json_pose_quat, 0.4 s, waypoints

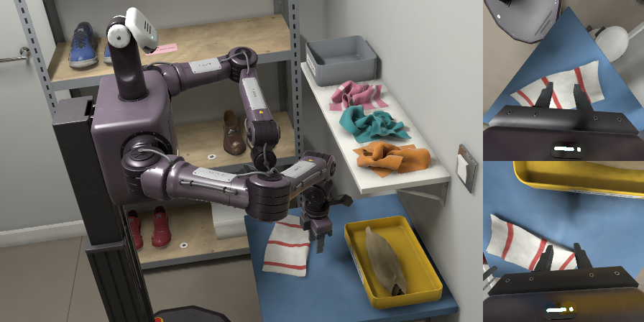R 491 -137 68, -3 5 -100, 17 -98 -6, 40. L 396 11 68, 8 -10 -99, 77 64 0, 40. Base. Camera 240 -1318 1207, 4 82 -57, 99 -12 -9
{"right": {"position": [0.491, -0.137, 0.068], "rotation": [0.029, -0.996, -0.088, 0.013], "gripper": 0.040}, "left": {"position": [0.396, 0.011, 0.068], "rotation": [0.059, 0.424, 0.903, -0.029], "gripper": 0.040}, "base": [0.000, 0.000, 0.000]}

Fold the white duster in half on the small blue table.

{"right": {"position": [0.483, -0.101, 0.059], "rotation": [0.015, -0.995, 0.092, 0.029], "gripper": 0.045}, "left": {"position": [0.380, -0.022, 0.059], "rotation": [0.084, 0.265, 0.960, -0.024], "gripper": 0.045}}
